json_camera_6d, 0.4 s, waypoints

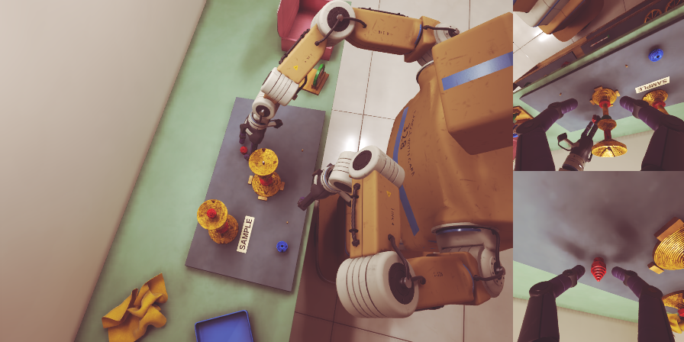R -38 -74 1095, -29 46 84, 28 88 -38, 40, tips 0 -29 146, 0 28 147. L 145 47 898, -17 19 97, -61 75 -25, 60, tips 0 39 138, 0 -38 138. Base. Camera 1853, -8 -38 -92
{"right": {"position": [-0.038, -0.074, 1.095], "rotation": [0.915, -0.132, 0.381, 0.284, 0.880, -0.380], "gripper": 0.040, "thumb": [0.000, -0.029, 0.146], "index": [0.000, 0.028, 0.147]}, "left": {"position": [0.145, 0.047, 0.898], "rotation": [0.773, 0.634, 0.017, -0.611, 0.750, -0.253], "gripper": 0.060, "thumb": [0.000, 0.039, 0.138], "index": [0.000, -0.038, 0.138]}, "base": [0.000, 0.000, 0.000]}

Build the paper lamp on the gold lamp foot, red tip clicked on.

{"right": {"position": [-0.038, -0.072, 1.099], "rotation": [0.913, -0.141, 0.383, 0.295, 0.876, -0.381], "gripper": 0.024, "thumb": [0.000, -0.020, 0.146], "index": [0.000, 0.019, 0.147]}, "left": {"position": [0.145, 0.046, 0.898], "rotation": [0.774, 0.633, 0.024, -0.607, 0.752, -0.256], "gripper": 0.060, "thumb": [0.000, 0.039, 0.138], "index": [0.000, -0.038, 0.139]}, "base": [0.001, 0.000, 0.000]}
